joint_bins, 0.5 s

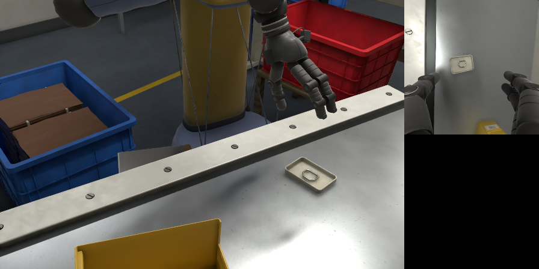R joints 59 54 -50 114 -84 -22 135, 781 -286 206, 40 21 -89, 91 1 41, 139, tips 0 -81 176, 15 80 178, -15 80 178. Torso joints 602. Camera 1415 -877 711, -72 38 -58, 46 89 0

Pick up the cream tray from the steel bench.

187 112 42 112 129 124 125 232 128 128 128 128 128 128 128 128 128 128
